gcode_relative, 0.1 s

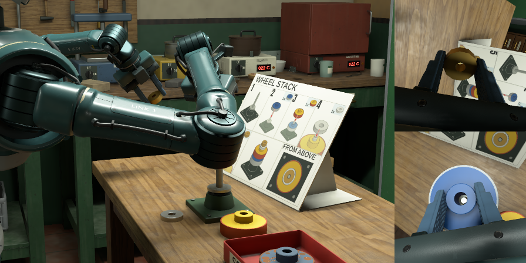R 506 -7 222, 47 38 -80, 62 -78 0, 39. L 478 345 217, 59 17 -79, 80 -8 59, 40. Base. Camera -119 -1277 513, 40 89 -22, 91 -41 0

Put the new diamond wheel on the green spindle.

T1 G91 G1 X-0.1 Y0.2 Z-6.5 A0.0 B0.0 C0.0 S28.7
T2 G91 G1 X0.0 Y0.0 Z0.0 A0.0 B0.0 C0.0 S0.4
